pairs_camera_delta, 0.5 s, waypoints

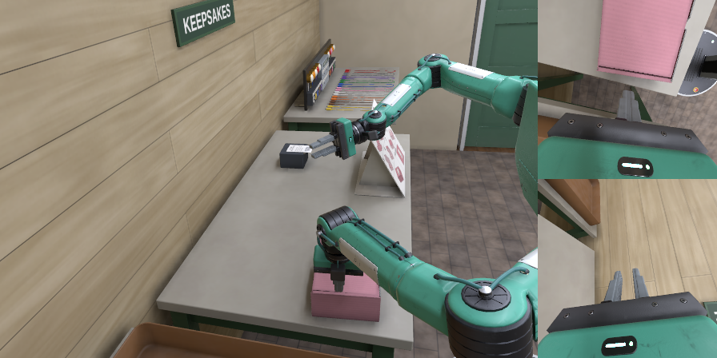R 134 -83 1219, -88 38 -27, -24 -86 -45, 20. L 170 259 1021, 11 77 63, 98 3 -21, 0. Base. Camera 861, -8 -88 -46

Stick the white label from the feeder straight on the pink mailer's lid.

R: position x=+0 y=+0 z=+2 rotation rx=-0.2 ry=+0.0 rz=+0.0 | L: position x=+0 y=+0 z=+1 rotation rx=-0.2 ry=+0.0 rz=+0.0 grip=+1 | base forward=+11 left=-77 turn_left=+0.0
